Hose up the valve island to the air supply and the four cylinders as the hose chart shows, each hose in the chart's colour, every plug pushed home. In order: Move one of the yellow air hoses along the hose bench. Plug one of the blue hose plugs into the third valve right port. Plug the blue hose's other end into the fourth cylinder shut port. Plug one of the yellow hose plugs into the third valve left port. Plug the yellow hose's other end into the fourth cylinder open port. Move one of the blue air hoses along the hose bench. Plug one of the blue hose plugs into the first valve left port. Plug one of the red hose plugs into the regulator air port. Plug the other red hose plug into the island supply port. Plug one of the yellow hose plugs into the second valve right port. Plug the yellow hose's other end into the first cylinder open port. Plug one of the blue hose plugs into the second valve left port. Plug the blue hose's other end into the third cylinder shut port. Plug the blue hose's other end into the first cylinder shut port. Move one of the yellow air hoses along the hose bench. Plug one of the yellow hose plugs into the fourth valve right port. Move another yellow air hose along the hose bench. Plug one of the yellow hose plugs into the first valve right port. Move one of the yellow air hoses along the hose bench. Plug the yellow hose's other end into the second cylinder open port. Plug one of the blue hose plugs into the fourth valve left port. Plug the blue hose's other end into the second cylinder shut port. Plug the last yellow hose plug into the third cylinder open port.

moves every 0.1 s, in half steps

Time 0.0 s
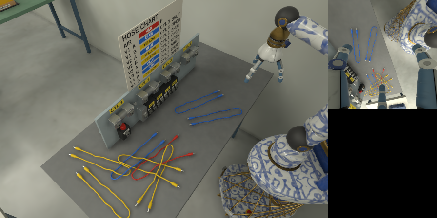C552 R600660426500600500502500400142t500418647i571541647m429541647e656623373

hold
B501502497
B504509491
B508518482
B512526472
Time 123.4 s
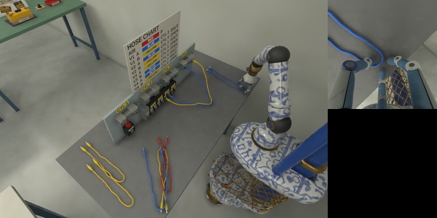C552 R646755498500600500584500446032t500474646i520512646m480512646e630639439

Ri504502501
Rt500501500
Rt500501500
hold
R500496500
R500492500
R500484500
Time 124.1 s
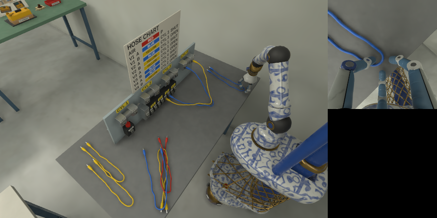C552 R646755498500600500584500446036t500474646i523513647m477513646e630639439

R500474500
R500462500
R500452500
R500450500
R500458500498500500500
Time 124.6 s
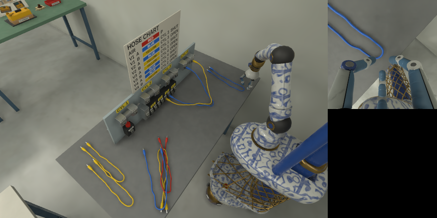C552 R646744498500600501584501446036t500474646i523513647m477513646e631635433

R500472500
hold
hold
hold
B500502500
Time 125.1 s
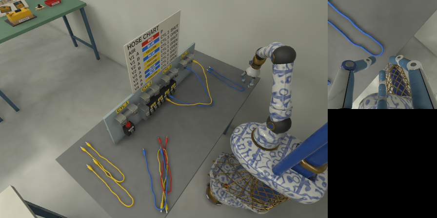C552 R646741498500600500584500446036t500474646i523513647m477513646e631634432

B500508500
B500517500
B500526501
R498498498 B499533501
B499539500
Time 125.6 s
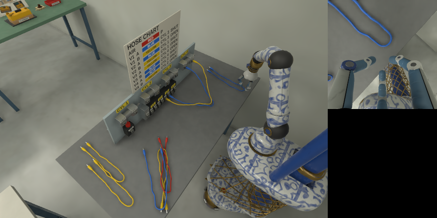C552 R639741490500600500584500446036t500474646i523513647m477513646e624634423

B500546500
B500550501
B499552501
B499553501
B499554501
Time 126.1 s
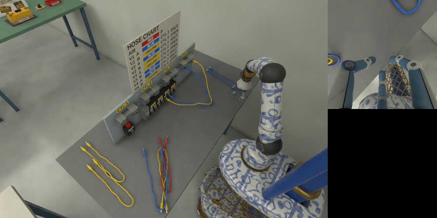C552 R621740466500600500584500446036t500474646i523513647m477513646e608634401

B500553501
B500549501
B499544501
B499537501
B500530500
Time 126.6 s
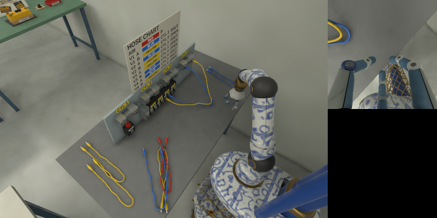C552 R606740447500600500584500446036t500474646i523513647m477513646e592634381

B500523500
B500514500
hold
hold
hold
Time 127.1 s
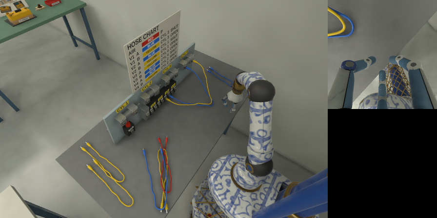C552 R603741443500600500584500446036t500474646i523513647m477513646e588634376

hold
R490498494500492500500
R478498488500482500500
R458498478500466500500
R440498468500452500500
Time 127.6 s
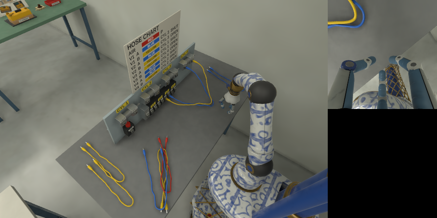C552 R596740439500600500593500464036t500474646i523513647m477513646e588633373

R420496458500434500500
R406496450500422500500
R396498444500416502500
R390498442498412502500
R390500442498410500500
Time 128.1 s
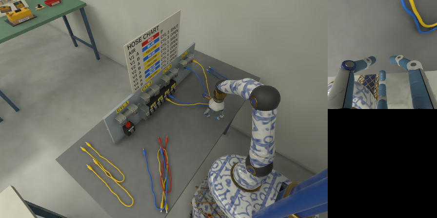C552 R569740425500600500592500538036t500474646i523513647m477513646e585628363

R390502440500408500500
R390504440500410502500
R392502442498412502500
R392502444498412502500
R390502444498410502500
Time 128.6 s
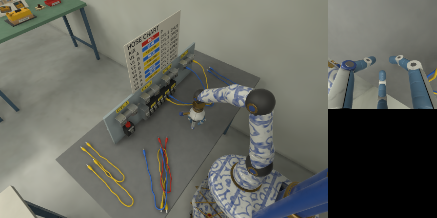C552 R538740409501600500531499595036t500474646i523513647m477513646e580628359

R392504442498412502500
R392504442498412502500
R392504442500412502500
R390504442500410502500
R390502442498410502500
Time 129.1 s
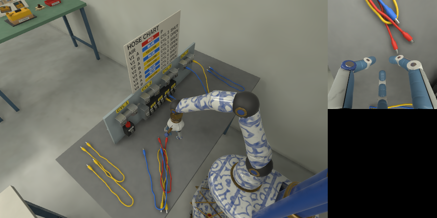C552 R508741393501600500447500585036t500474646i523513647m477513646e568633360

R392502444498412502500
R392504444500412502500
R392504442500412502500
R396506444498414502500
R404510450498420504500
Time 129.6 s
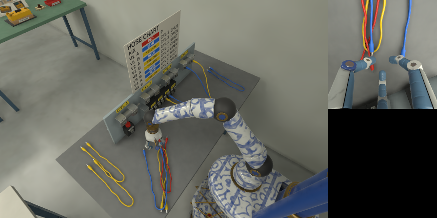C552 R479743377501600500402501518036t500474646i523513647m477513646e552644363

R418516458500434504500e450550510
R436522466500448502500
R456526478500464502500
R474526486500478502500
R490520494
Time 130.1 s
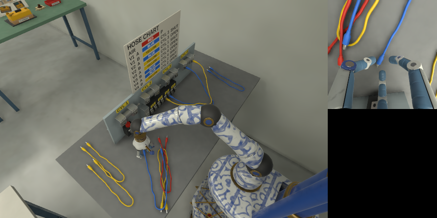C552 R465749370501600500402501480036t500474646i523513647m477513646e541656364

R498514498
R500506500
hold
hold
R500506502500496500500
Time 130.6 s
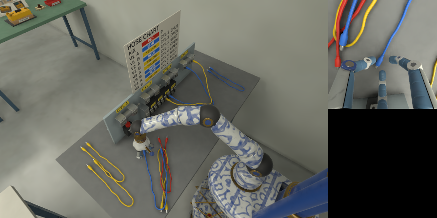C552 R465750370500600500402500480036t500474646i523513647m477513646e540657364

R500514504500492500500
R500524504500490500500
R500528504500492500500
R500522502
R500514502
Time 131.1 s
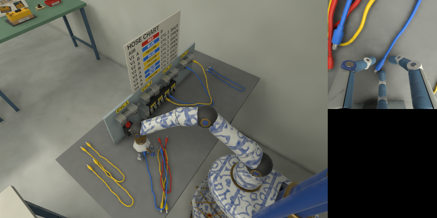C552 R465756371500600500403500474036t500474646i523513647m477513646e539659365

hold
hold
Rt500502500i497499500m502499500
R502506500t500504500i496498500m503498500
Rt500504500
Rt500504500i496498500m503498500
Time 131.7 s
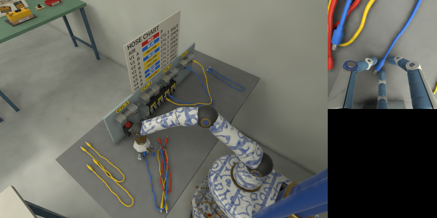C552 R465756371500600500403500474029t500478646i520511646m480511646e539659366

Rt500504500i496498500m503499500
Rt500504500i496498500
Rt500504501m503499501
R500508500t500504501i497498501m503498501
Rt500504500i497498500
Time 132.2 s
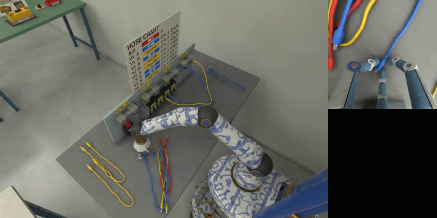C552 R465756371500600500403500474021t500483647i515509647m483510647e539659365

R498512500t500500499i496497500m500499500
R498514500i495497500m499500500
R500516500t500506498i495497498m505497498
Rt500516493i486492491m517491491
Rt500523488i476486482m527485483
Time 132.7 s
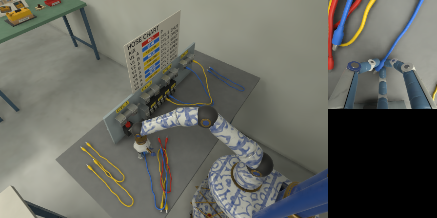C552 R465756371500600500403500474010t500485645i509507645m490508644e538660365

Rt500524487i475484479m526484481
R498514500i477484481m519485484
Rm517485485
hold
R496512500
R496504500
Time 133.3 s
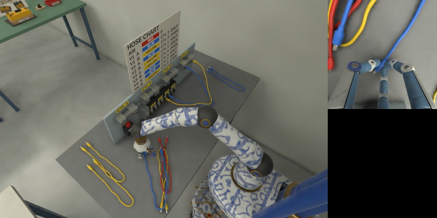C552 R466756371501600500403501474006t500486645i507507644m495508642e538660365

R498496500
R498486500
R500476500500500502500t500520489i481485484m514486488
R500472500t500516492i486488489m509489493
R500470500
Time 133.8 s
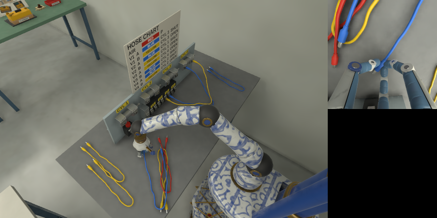C552 R465751371500600500403500474007t500485646i507507644m495508642e540658365

R500470500
R500474500t500517491
R500484500
hold
hold
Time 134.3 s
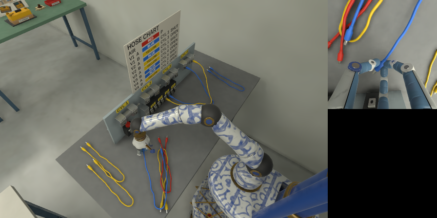C552 R465747371500600500403500474007t500485646i507507644m495508642e541656364

hold
R502494498
R504486496
R508474492
R512464488500498500500
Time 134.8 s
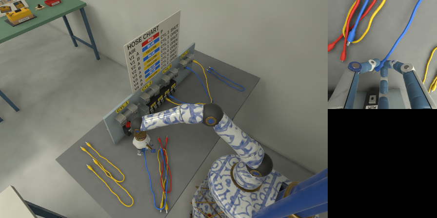C552 R466743370500600500403500474007t500485646i507507644m495508642e542654364

R516450478502496502500
R520438468504494504500
R522430456504492506500
R524426446506488506500i486489490
R526424438508486506500t500519489i484487487m512488489
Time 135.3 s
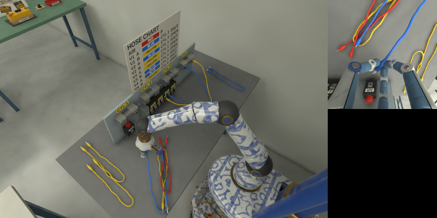C552 R472725359494600505406496466007t500485646i507507644m495508642e552641357

R526422434508486508500t500522487i481486485m515487487
R526422432508484508500t500524486i479484482m517485485
R528422432508484508500
R526422432510484506500t500523486
R526422432510484506500
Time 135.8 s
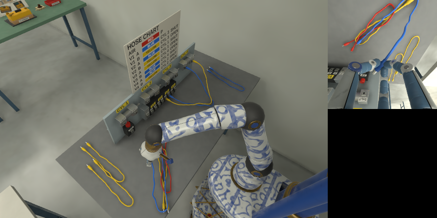C552 R479703340485598512413492452006t500486646i507508644m495508642e567630345

R526422432510484508500
R524422438510484508500
R522420448512484508500
R520418462514484508500
R516412480516486510500
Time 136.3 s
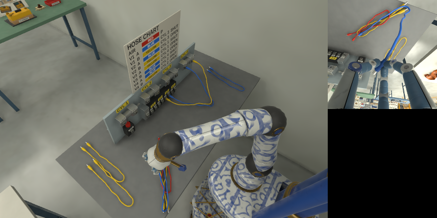C552 R485681326474594521422492438006t500486646i507508644m495508642e578625336

R512408496516486512500
R508406514518486514500
R504404526520486514500
R504400532522486514500t500521488i482486486m514486488
R504400534522486514500t500522487i481485484m516485486
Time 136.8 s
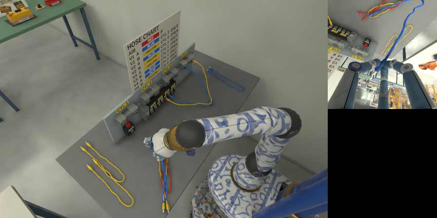C552 R486654332458585532432494427006t500486646i507508644m495508642e587623333

R504402534524486514500t500523486i479484483m517484485
R504404536524488514500
R504408540522490514500
R506412544520490512500
R510416550520492512500
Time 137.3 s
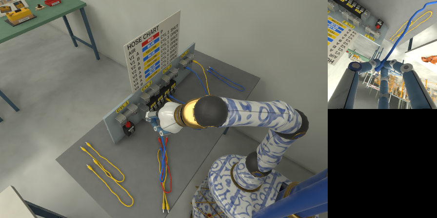C552 R487630342446573542440502420006t500486645i507507644m495508642e592622332

R510422554518494512500
R510424558516494510500t500521488i483486486m514486488
R512426562516494510500t500519490i485487489m512487490
R512430562516496510500t500520488i484486487m513486488
R512432556516496508500t500522487i481485484m516485486
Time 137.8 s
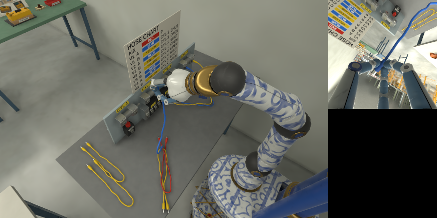C552 R491607359436559549445510417006t500486646i507507644m495508642e593622333

R510444548512498508500t500520488i483486486m513486488
R508454538510498506500t500522487i481485484m516485486
R506468526508498504500t500523486i480484483m517484485
R502480518
R500490508502500502500
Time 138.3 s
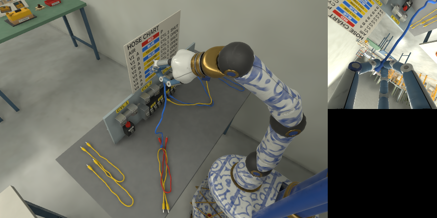C552 R492598368433554551446513417006t500486645i507507644m495508642e591622335

R500498502502500502500
hold
hold
hold
hold
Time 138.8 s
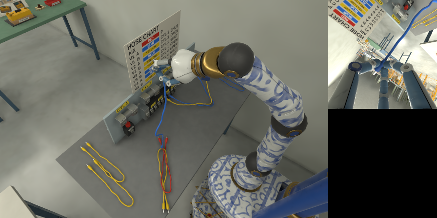C552 R492598368433553552446513417006t500486645i507507644m495508642e592622334

hold
hold
hold
hold
hold
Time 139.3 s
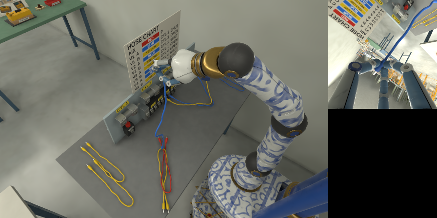C552 R492598368433553552446513417006t500486645i507507644m495508642e592622334

hold
hold
hold
hold
hold
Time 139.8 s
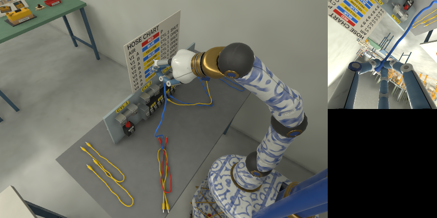C552 R492598368433553552446513417006t500486645i507507644m495508642e592622334

hold
hold
hold
R510498506
R522498512
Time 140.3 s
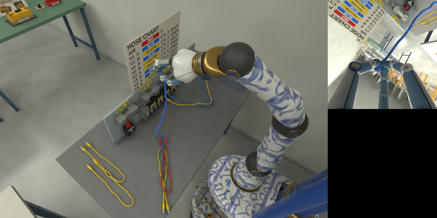C552 R494598368433553552446513417006t500486645i507507644m495508642e593622334

R540498524
R554500534
R572500546498502500500
R586502554
R594502558498500498500i481485484m517483484
